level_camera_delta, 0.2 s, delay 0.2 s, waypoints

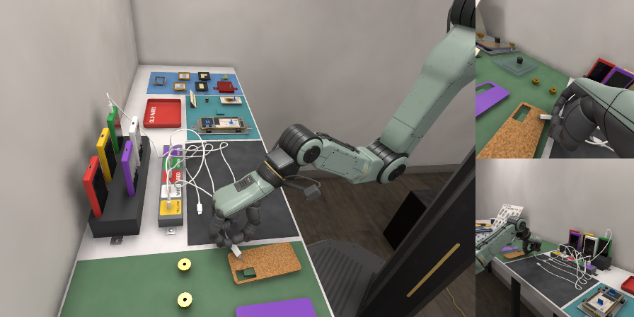R 28 514 357, -7 96 -27, -97 -13 -22, 0, tips 22 47 128, 26 63 132, 8 54 75, -14 52 67. Base. Camera 532, 5 61 79, 100 -9 0

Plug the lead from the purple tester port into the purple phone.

R501502498500500500501t501505498i501493495m500500500r500500500 B500500500
